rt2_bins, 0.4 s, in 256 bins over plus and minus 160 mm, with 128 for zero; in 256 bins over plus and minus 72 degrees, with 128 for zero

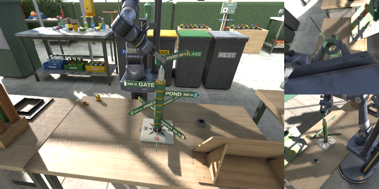R 470 199 488, -26 72 -65, 93 36 3, 48. Base. Camera 1167 200 729, -84 -11 -54, -13 99 0

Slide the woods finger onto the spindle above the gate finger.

0 115 132 125 127 131 130 173 128 128 128
